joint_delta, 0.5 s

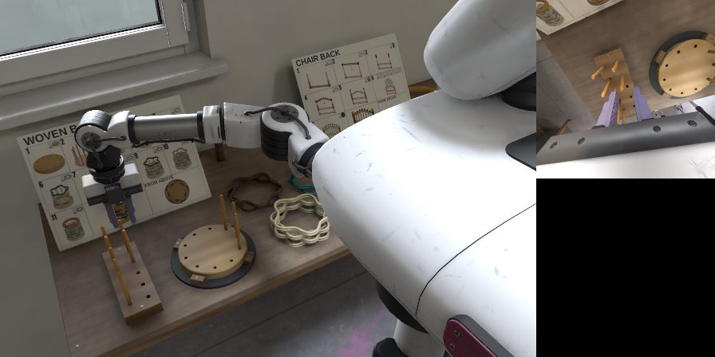R joints 2 100 -93 68 -80 91 -108, 773 339 161, 0 0 -100, -10 -100 1, 26. Torso joints 610. Base. Camera -59 389 813, 72 -36 -59, -47 -88 -5

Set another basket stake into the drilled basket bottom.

R493455471505468452508500
